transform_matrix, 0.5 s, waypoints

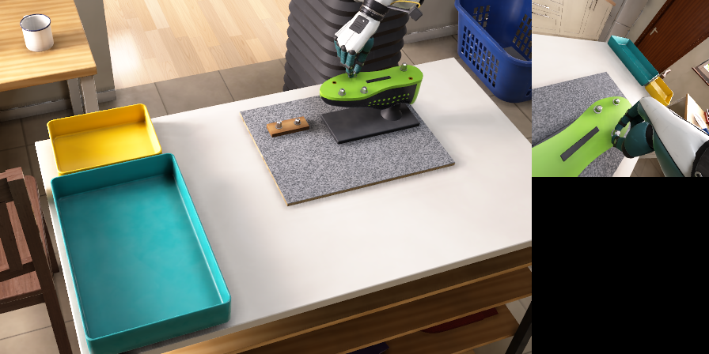R 532 -360 1011, 0 1 -100, 28 -96 -1, 1, tips 15 35 124, 17 57 125, 6 45 63, -10 42 56, -22 42 51. Base. Camera 1707 -1240 2097, -62 34 -71, 45 89 4
matrix: 0.959 0.285 0.002 0.532 0.285 -0.959 0.007 -0.360 0.004 -0.006 -1.000 1.011; gripper: 0.001; thumb: 0.015 0.035 0.124; index: 0.017 0.057 0.125; middle: 0.006 0.045 0.063; ring: -0.010 0.042 0.056; little: -0.022 0.042 0.051
base: 0.000 0.000 0.000

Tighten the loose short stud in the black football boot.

matrix: 0.990 -0.141 0.000 0.532 -0.141 -0.990 0.001 -0.361 0.000 -0.001 -1.000 1.011; gripper: 0.004; thumb: 0.015 0.032 0.124; index: 0.016 0.060 0.125; middle: 0.006 0.044 0.064; ring: -0.009 0.042 0.056; little: -0.021 0.041 0.052
